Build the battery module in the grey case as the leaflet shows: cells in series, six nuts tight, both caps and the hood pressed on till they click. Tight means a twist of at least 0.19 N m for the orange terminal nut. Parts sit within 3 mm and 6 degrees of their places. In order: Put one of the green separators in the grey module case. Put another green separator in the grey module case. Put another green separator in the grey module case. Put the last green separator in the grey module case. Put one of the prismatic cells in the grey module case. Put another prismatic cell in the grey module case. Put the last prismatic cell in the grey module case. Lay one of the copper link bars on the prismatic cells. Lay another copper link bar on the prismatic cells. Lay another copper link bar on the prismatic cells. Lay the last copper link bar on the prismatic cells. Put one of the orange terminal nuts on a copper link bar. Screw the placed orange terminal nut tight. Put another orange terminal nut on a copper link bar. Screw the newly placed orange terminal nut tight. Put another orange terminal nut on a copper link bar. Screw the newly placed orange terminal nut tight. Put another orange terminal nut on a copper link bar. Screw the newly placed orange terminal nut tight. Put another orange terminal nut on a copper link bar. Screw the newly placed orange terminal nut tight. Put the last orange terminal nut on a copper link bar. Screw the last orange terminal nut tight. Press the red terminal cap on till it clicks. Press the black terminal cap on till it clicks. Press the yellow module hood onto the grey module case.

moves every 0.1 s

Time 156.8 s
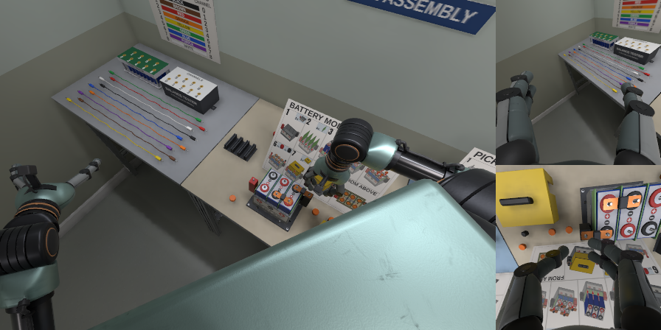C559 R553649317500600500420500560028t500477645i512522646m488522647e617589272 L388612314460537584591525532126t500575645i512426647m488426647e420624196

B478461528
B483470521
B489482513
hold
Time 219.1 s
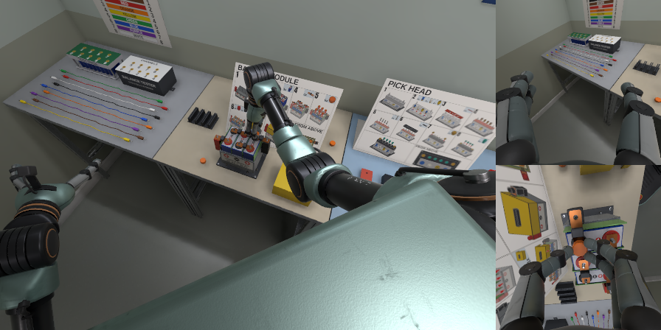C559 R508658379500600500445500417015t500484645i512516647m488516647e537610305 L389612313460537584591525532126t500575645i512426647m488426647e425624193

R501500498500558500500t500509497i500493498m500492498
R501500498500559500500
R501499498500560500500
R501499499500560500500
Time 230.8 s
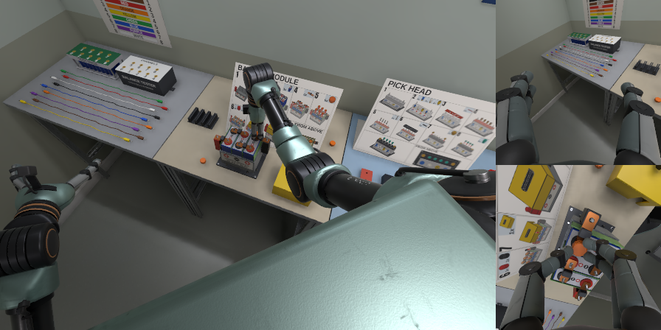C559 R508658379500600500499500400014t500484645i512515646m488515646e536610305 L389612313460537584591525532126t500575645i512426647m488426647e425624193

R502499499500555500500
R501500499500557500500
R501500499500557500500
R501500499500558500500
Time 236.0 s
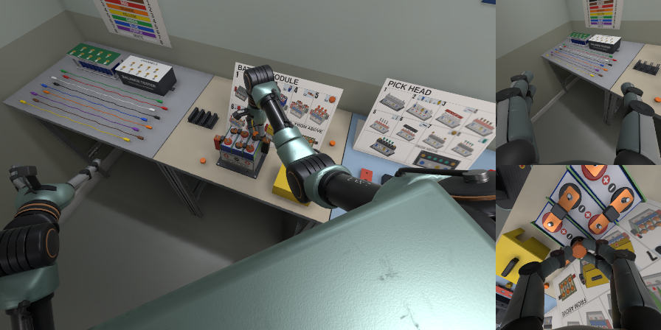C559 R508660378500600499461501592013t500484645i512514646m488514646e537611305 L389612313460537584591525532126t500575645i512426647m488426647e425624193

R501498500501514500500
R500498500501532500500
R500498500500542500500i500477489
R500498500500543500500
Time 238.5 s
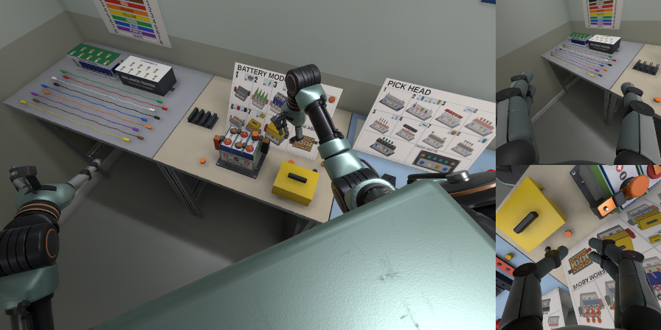C559 R538655370499600502440498580030t500476645i512523646m488523646e565616297 L388612313460537584591525532126t500575645i512426647m488426647e424624193

R525551493498463499500
R515552495500471500500
R508545496501478500500
R504536497501485500500
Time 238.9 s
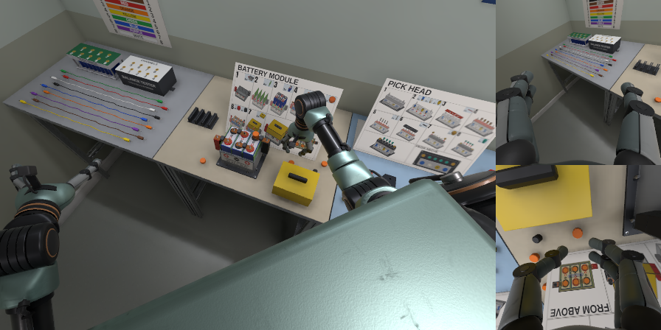C559 R546676368500600500411500546031t500476645i512523646m488523646e569618292 L388612313460537584591525532126t500575645i512426647m488426647e424624193

R502525498500490500500
R501512499
R500503499
R500499499501500500500
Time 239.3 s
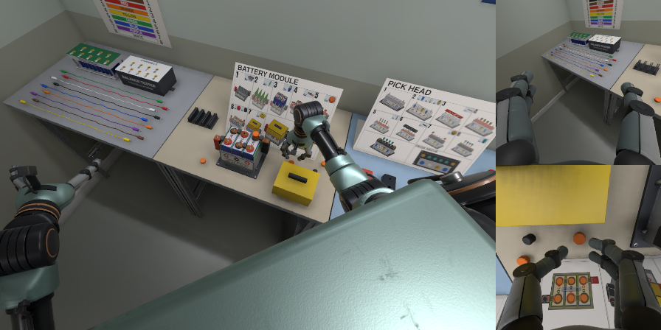C559 R546683368500600499408500538031t500476645i512523646m488523646e568619292 L388612313460537584591525532126t500575645i512426647m488426647e425624193

hold
R500499499
R499503498
R499507498
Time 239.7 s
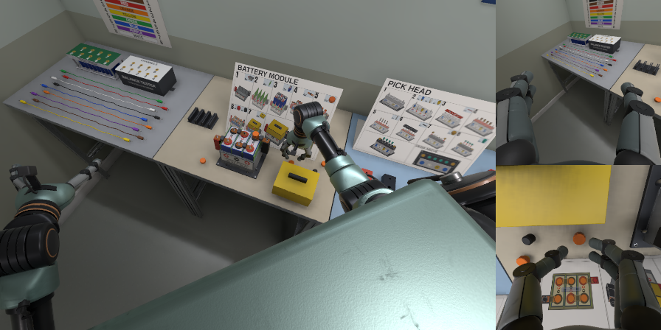C559 R546684368500600500408500538031t500476645i512523646m488523646e568619292 L388612313460537584591525532126t500575645i512426647m488426647e424624193

R499512497
R499514498
R499514498
R500512499t500504500i500496500m500496500
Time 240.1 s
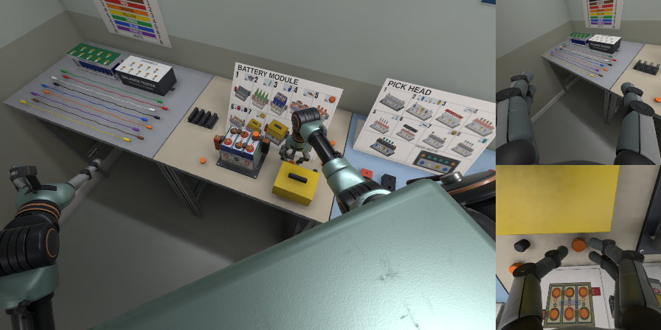C559 R546689367500600500408500538031t500476645i512523646m488523646e566619291 L388612313460537584591525532126t500575645i512426647m488426647e425624193

R501510499t500505500
R500506499i500496500m500495500
R500503499t500505500i500496500m500495500
Rt500505500i500496500m500495500
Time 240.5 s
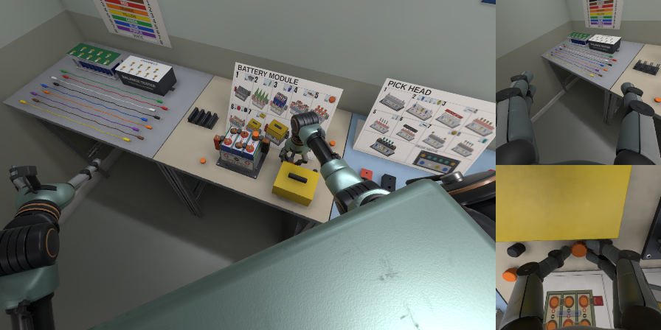C559 R546693367500600500408500538021t500481645i512519646m488518646e565619291 L388612313460537584591525532126t500575645i512426647m488426647e424624193

Ri500496500m500495500
Rt500499500i500495500m500500501
Rt500504498i500498499m500498499
Rt500508497i500495498m500495498
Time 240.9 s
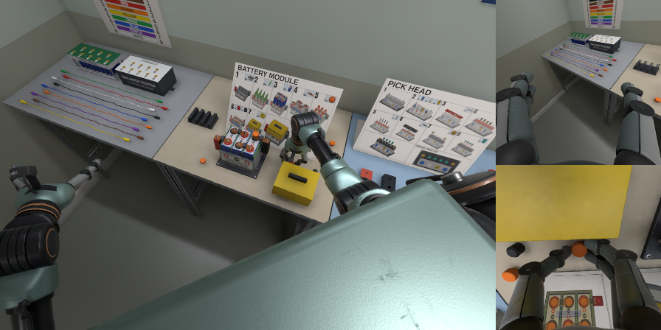C559 R546693368500600500408500538018t500482646i512516647m488517647e565619292 L388612313460537584591525532126t500575645i512426647m488426647e425624193

Rt500511496m500493497
Rt500508497m500495498
Rt500507498m500494498
Ri500494498
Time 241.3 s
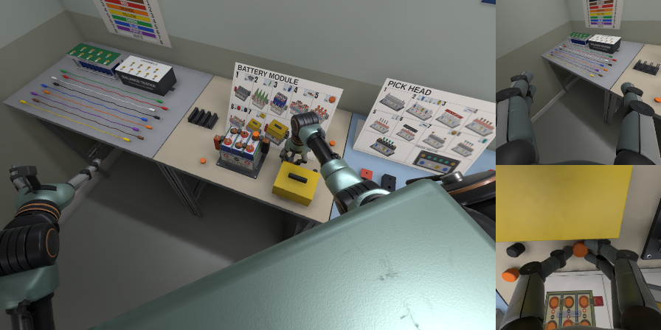C559 R546693367500600500408500538016t500484645i512517647m488516646e565619291 L388612313460537584591525532126t500575645i512426647m488426647e424624193

hold
hold
Rt500508497
hold
Ri500493498m500493498
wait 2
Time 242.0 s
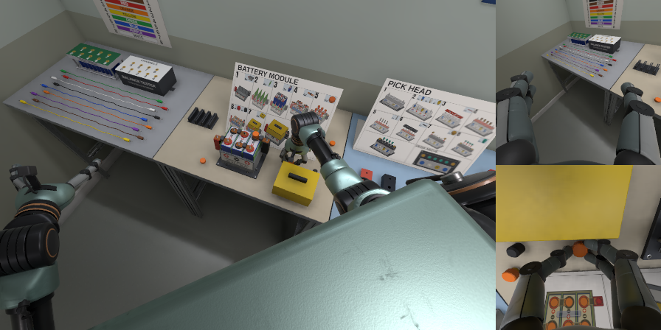C559 R546693367500600500408500538015t500484645i512517646m488516647e565619292 L388612313460537584591525532126t500575645i512426647m488426647e425624193

R500491499500499500500t500509497
R500483499500498500500
R500471499500493500500m500493497
R500462498500488500500t500509496i500492497
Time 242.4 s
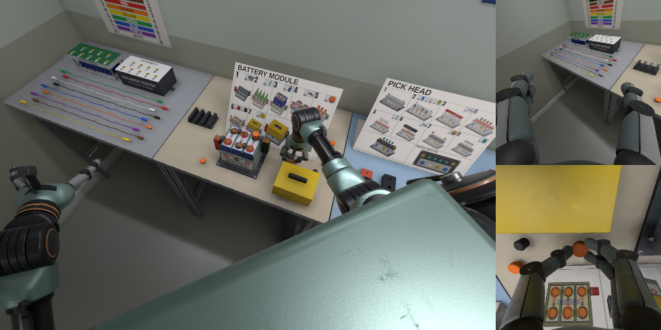C559 R546687367500600500406500534015t500484645i512517647m488516647e567619291 L388612313460537584591525532126t500575645i512426647m488426647e425624193

R501450499500484500500t500510496m500492497
R499441500500479500500
R492440502500473500500
R481444505500466500500
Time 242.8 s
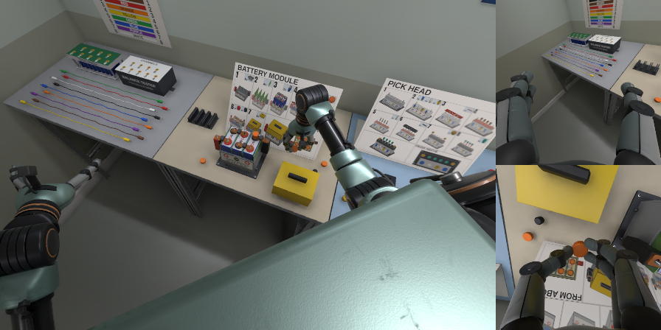C559 R544664368500600501400500504015t500484645i512517646m488516646e571617293 L388612313460537584591525532126t500575645i512426647m488426647e424624193

R465461510499457500500
R451476515499449500500
R445487516500446499500
R444489516501444500500
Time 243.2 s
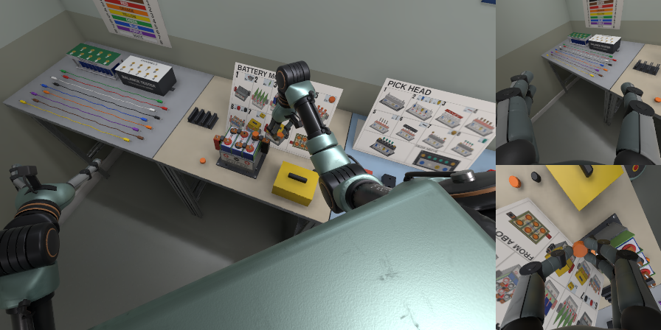C559 R527652374500600500420500440015t500484645i512517646m488516646e553615301 L388612313460537584591525532126t500575645i512426647m488426647e425624193

R444490516500444500500
R447491515500446500500
R452496514501451500500
R461504511501458500500
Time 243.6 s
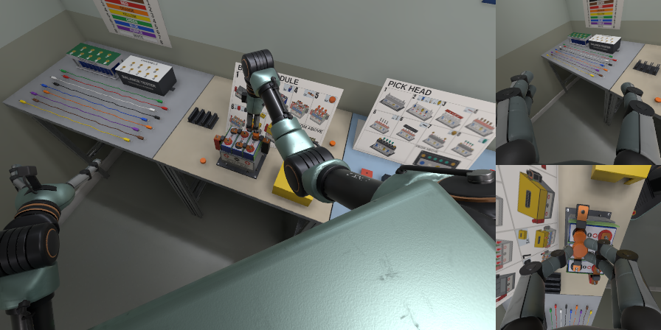C559 R505650380500600499484499401015t500484645i512517646m488516646e534607308 L389612313460537584591525532126t500575645i512426647m488426647e425624193

R474512507501469501500
R488515503501482501500
R497511500501492501500
hold
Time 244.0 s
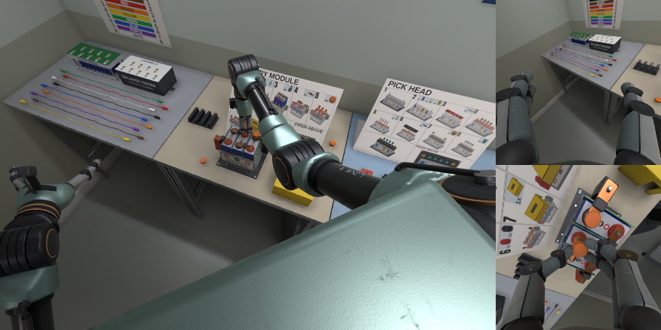C559 R497655383500600500516500401015t500484645i512517646m488516646e529603310 L389612313460537584591525532126t500575645i512426647m488426647e425624193

R501500499500500500500
hold
hold
hold
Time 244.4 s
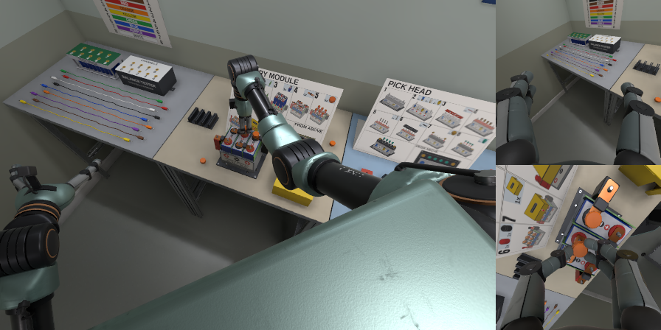C559 R497655383500600500516500401015t500484645i512517646m488516646e528603310 L389612313460537584591525532126t500575645i512426647m488426647e425624193

R502500499
R502501500
R502502500
R501502500
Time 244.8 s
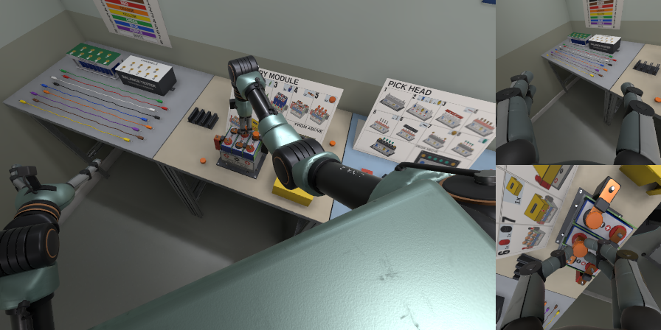C559 R497656383500600500516500401015t500484645i512517646m488516646e529603310 L389612313460537584591525532126t500575645i512426647m488426647e425624193

R501503499
R501504499
R501504499
R501504499
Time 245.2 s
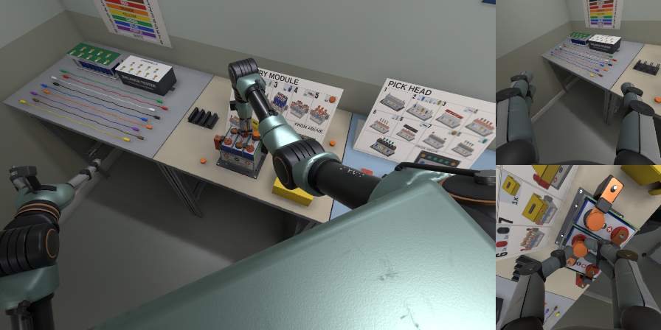C559 R497658383500600500516500401015t500484645i512517646m488516646e529603310 L389612313460537584591525532126t500575645i512426647m488426647e425624193

hold
hold
R501500499
hold
R501500499500504500500
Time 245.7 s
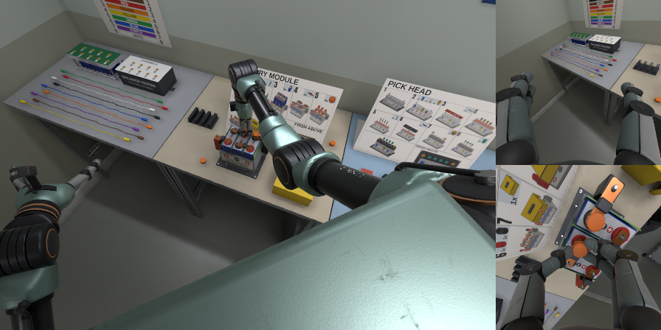C559 R497658383500600500516500401015t500484645i512517646m488516646e529603310 L389612313460537584591525532126t500575645i512426647m488426647e425624193

R501500499500524500500
R502500499500545500500
R502500499500557500500t500509497m500493498
R501499499500560500500
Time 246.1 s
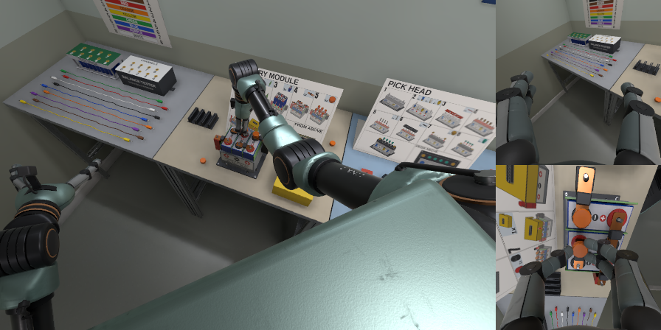C559 R497658383500600500464500407015t500484645i512516646m488516646e529603310 L389612313460537584591525532126t500575645i512426647m488426647e425624193

R501499498500560500500
R501499498501559500500
R501499498500559500500
R500499498500559500500
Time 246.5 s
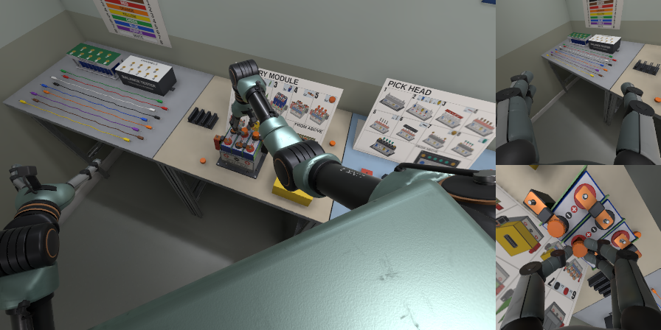C559 R498658383500600500406500466015t500484645i512516646m488515646e529604309 L389612313460537584591525532126t500575645i512426647m488426647e425624193

R500499499500559500500
R500499498500560500500
R500499499500558500500
R500499499500560500500
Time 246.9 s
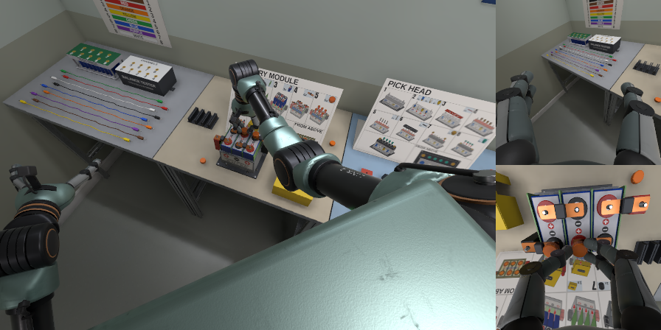C559 R498658383500600500413500549015t500484646i512516646m488515646e529604310 L388612313460537584591525532126t500575645i512426647m488426647e425624193

R499499499500559500500
R499499499501559500500
R499499499501560500500
R499499500500559500500
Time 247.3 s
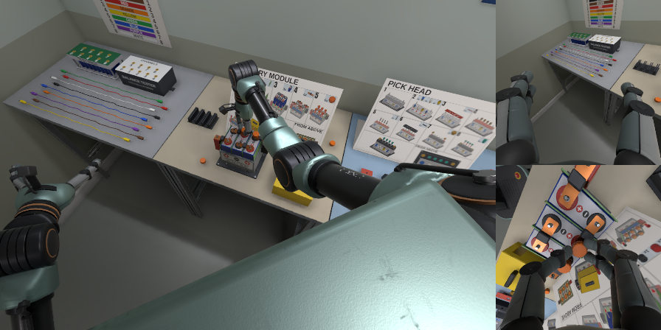C559 R497658382500600500479500598015t500483646i512516646m488515646e529604309 L388612313460537584591525532126t500575645i512426647m488426647e425624193

R499499500500559500500
R500498500500558500500
R500498500501559500500
R500498501501559500500
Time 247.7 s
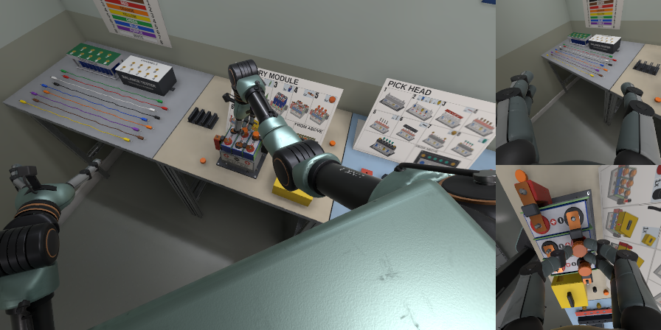C559 R497658382500600499560500580015t500483646i512516646m488515646e529604309 L388612313460537584591525532126t500575645i512426647m488426647e425624193

R500498501501559500500
R500498501500559500500
R501498501500560500500
R501498501500560500500
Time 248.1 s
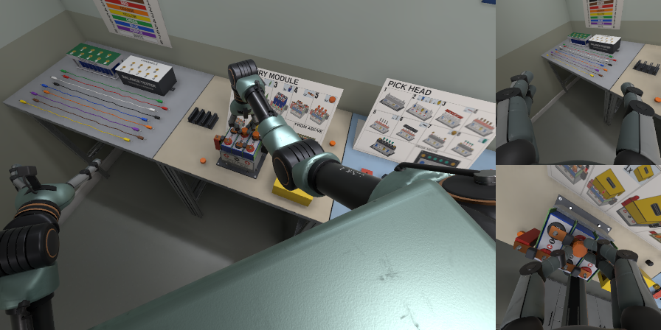C559 R497658383500600499600500507015t500483646i512516646m488516647e529603310 L389612313460537584591525532126t500575645i512426647m488426647e425624193

R501498500501559500500t500510496i500494498
R501498500501559500500
R501498500500558500500t500509496i500495498m500494497
R501498500500526500500t500504499i500497499m500497499
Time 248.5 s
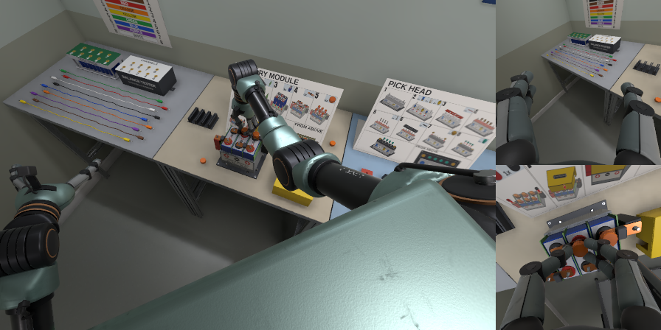C559 R497658383500600500572500430015t500484645i512516646m488516647e529604310 L389612313460537584591525532126t500575645i512426647m488426647e425624193

R501497499500479500500t500499500i500499500m500501500
R501496498500450500500t500498500i500501500m500501500
R501496498500441500500t500497500i500502500m500503500
R501496498500440500500t500496500i500503500m500503500
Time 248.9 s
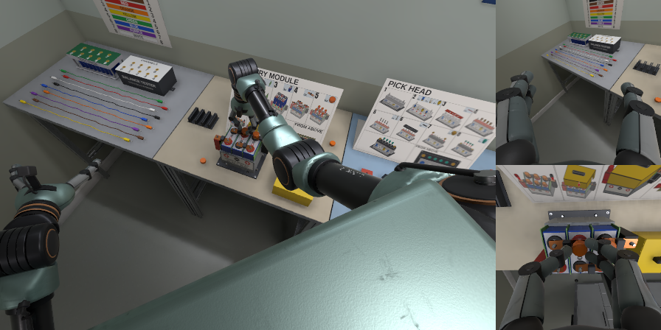C559 R497657383500600500597500475019t500482646i512518646m488518647e529603310 L389612313460537584591525532126t500575645i512426647m488426647e425624193

R501498498500441500500i500502500m500503500
R501499498500441500500
R501500498500440500500i500501500
R501499498500441500500
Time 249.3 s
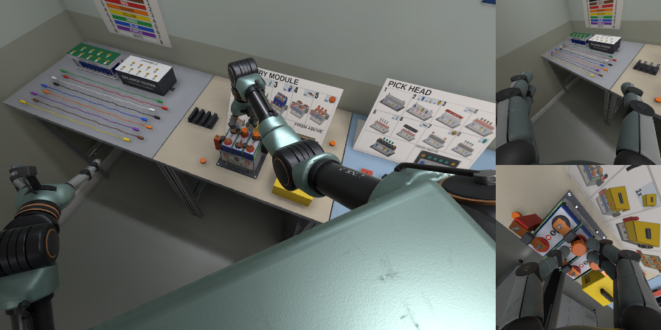C559 R497657383500600500582500557025t500478646i512520647m488521647e529604309 L389612313460537584591525532126t500575645i512426647m488426647e425624193

R501499498500442500500
R501499498500440500500
R501499499500441500500
R502499499500441500500
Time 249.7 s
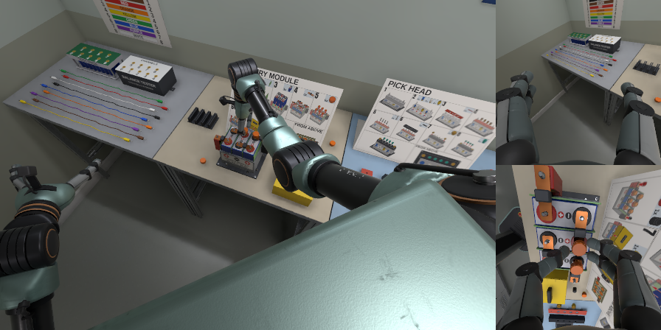C559 R497657382500600500512500599025t500478646i512520647m488521647e529604309 L389612313460537584591525532126t500575645i512426647m488426647e425624193

R502499499499440500500
R502499499499440500500
R501499500500441501500
R501499500500441501500
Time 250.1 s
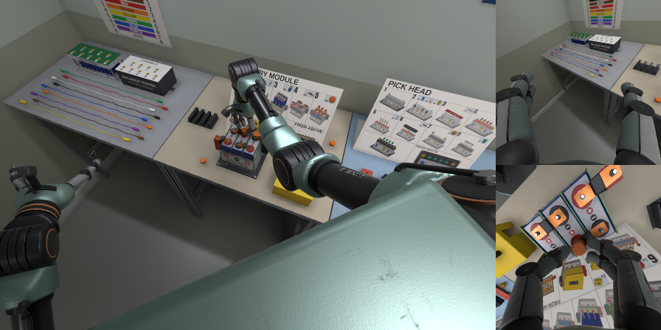C559 R497657383500600500433500574025t500478646i512520647m488521647e529604309 L389612313460537584591525532126t500575645i512426647m488426647e425624193

R502499499500441500500
R501499500500442500500
R501499500500441500500
R501499500500441500500
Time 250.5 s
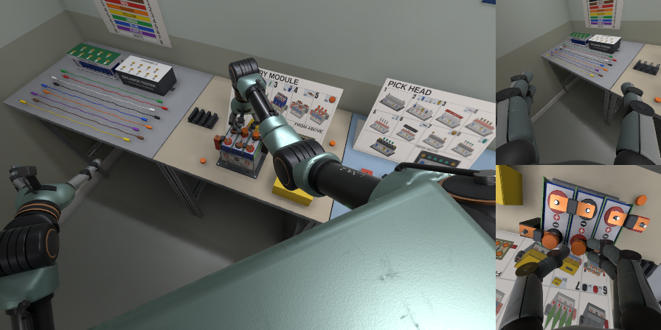C559 R497657383500600500400500499025t500478646i512520647m488521647e529604310 L389612313460537584591525532126t500575645i512426647m488426647e425624193

R501499499500440500500
R500499500500440500500
R500499500500441500500
R500500499500441501500
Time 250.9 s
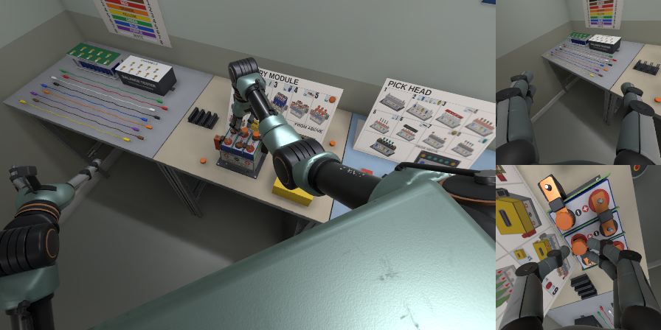C559 R497657383500600500435500424025t500478646i512520647m488521647e529603310 L389612313460537584591525532126t500575645i512426647m488426647e425624193

R500501499500440501500t500506500i500495500m500495500
R501501499501441500500
R500500499501452500500t500506500i500495500m500495500
R500499498500473500500i500500499
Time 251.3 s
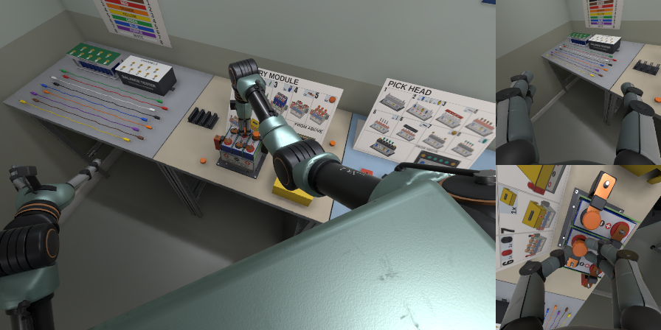C559 R497658383500600500510500400018t500483646i512517647m488517647e529604310 L389612313460537584591525532126t500575645i512426647m488426647e425624193

Rt500504498i500497499m500497499
R501499499t500508497i500494498m500495498
Rt500509496i500492498
R501499499500511500500t500507497i500494498m500496498
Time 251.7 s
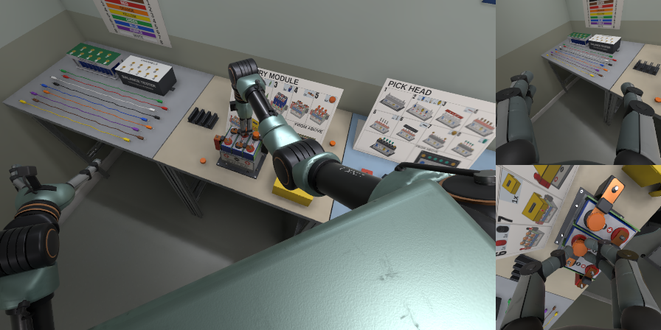C559 R497658383500600500517500402015t500484646i512517647m488516647e529603310 L389612313460537584591525532126t500575645i512426647m488426647e425624193

R502499499500533500500
R502499499500551500500
R502499498500558500500t500507497m500495498
R501499498500559500500t500509497i500493498m500494498
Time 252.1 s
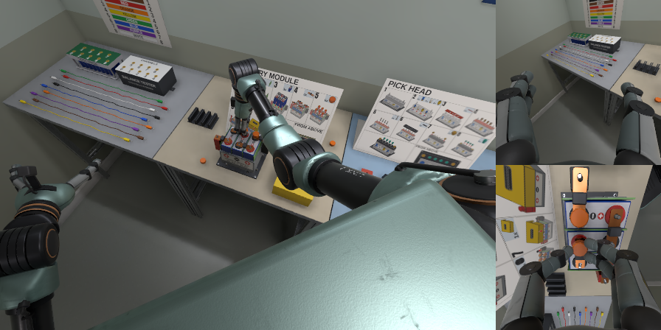C559 R497658383500600500456500410015t500484645i512517646m488516646e529604310 L389612313460537584591525532126t500575645i512426647m488426647e425624193

R501499498500559500500t500510496
R501499498500559500500
R501499498500559500500
R500499498500559500500
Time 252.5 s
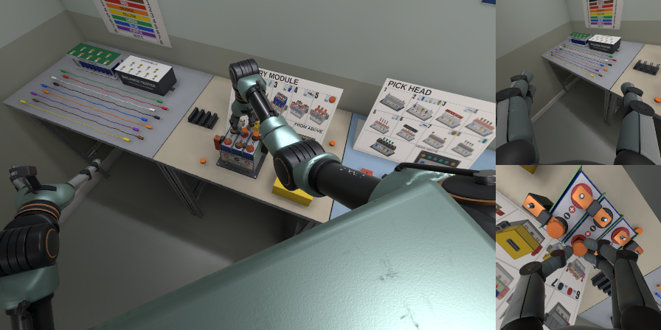C559 R498658383500600500404500473015t500484645i512516646m488516646e529604310 L389612313460537584591525532126t500575645i512426647m488426647e425624193

R500499498500560500500
R500499498500559500500
R499499498500560500500
R499499499500559500500
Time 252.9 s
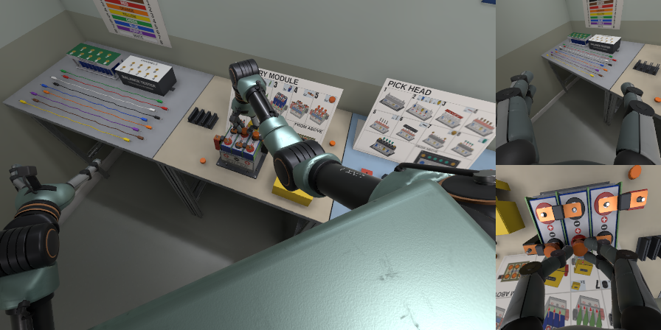C559 R498658383500600500416500555015t500484645i512516646m488516646e529604309 L388612313460537584591525532126t500575645i512426647m488426647e425624193

R499499499500560500500
R499499499501559500500
R499499499501559500500
R499499500500559500500
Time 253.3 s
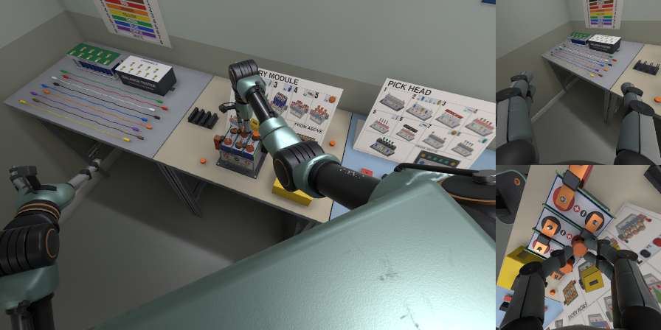C559 R497658382500600500487500599015t500484645i512516646m488515646e529604309 L388612313460537584591525532126t500575645i512426647m488426647e425624193

R499499500500559500500
R499499500500560500500
R500499501501559500500
R500498501501559500500
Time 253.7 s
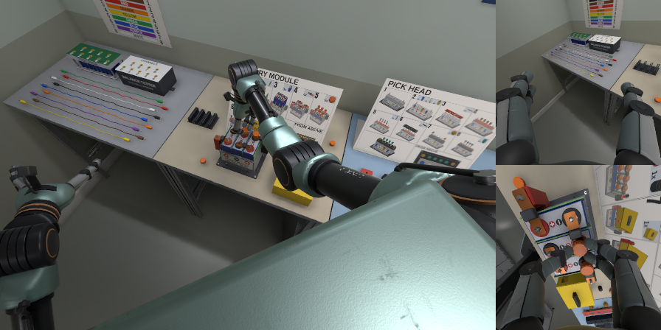C559 R497658382500600499567500575015t500484645i512516646m488516646e529604310 L388612313460537584591525532126t500575645i512426647m488426647e425624193

R500498501500558500500
R500499501500559500500
R501499501500560500500
R501499500500559500500
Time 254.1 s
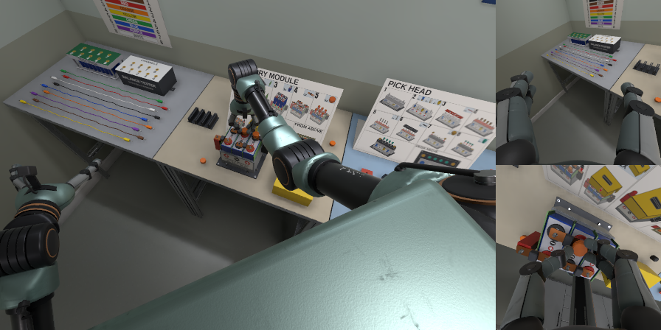C559 R497658383500600500600500500015t500484645i512516646m488516646e529604310 L389612313460537584591525532126t500575645i512426647m488426647e425624193

R501499500500560500500
R502499500500559499500
R502499500500548499500t500506498i500495498m500496499
R501498499500507500500t500502500i500498500m500499500
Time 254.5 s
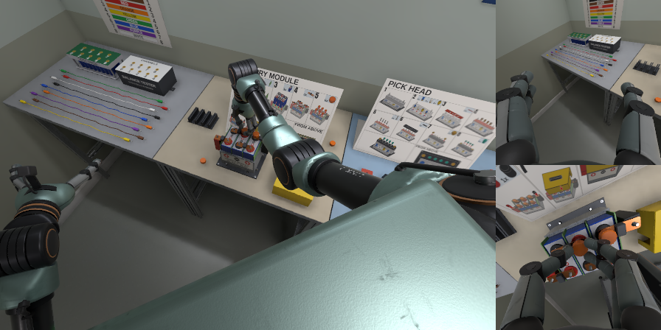C559 R497658383500600500569500428015t500484645i512517647m488516646e529603310 L389612313460537584591525532126t500575645i512426647m488426647e425624193

R501498499500466500500t500499500i500501500m500501500
R501497498500445500500t500498500i500502500m500502500
R501496498500441500500t500497500i500503500m500504500
R501498498500441500500i500503500
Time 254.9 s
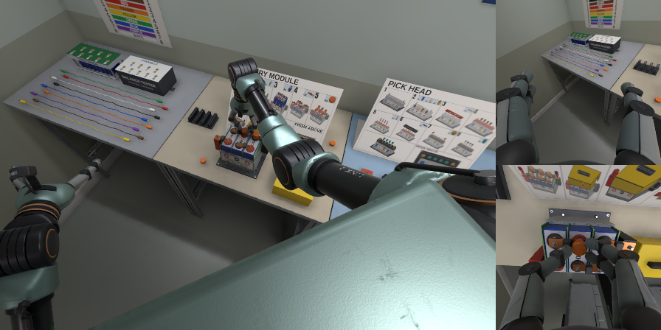C559 R497657383500600500599500483019t500482645i512519647m488518647e529603310 L389612313460537584591525532126t500575645i512426647m488426647e425624193

R501499498500441501500t500497500m500502500
R501499498500440501500m500501500
R501498499500442500500t500498500
R501499499500441500500
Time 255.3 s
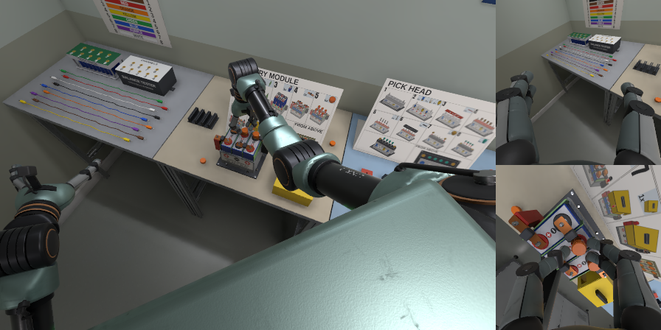C559 R497657383500600500578500563024t500479646i512521647m488520647e529604310 L389612313460537584591525532126t500575645i512426647m488426647e425624193

R501499499500440500500
R501499498500440500500
R501499498500441501500
R502499499500440501500
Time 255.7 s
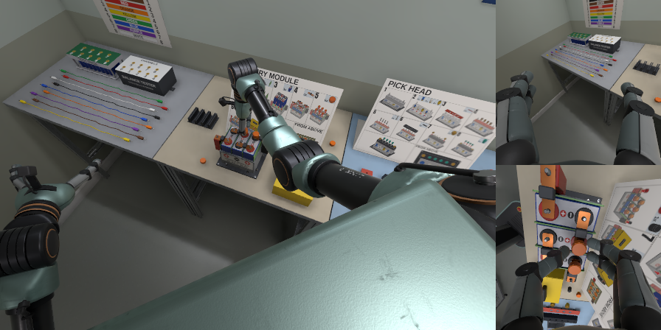C559 R497657382500600500504500600025t500479646i512521647m488520647e529604309 L389612313460537584591525532126t500575645i512426647m488426647e425624193

R502499499500440500500
R502499499500441500500
R501499499500441500500
R501499500500441500500
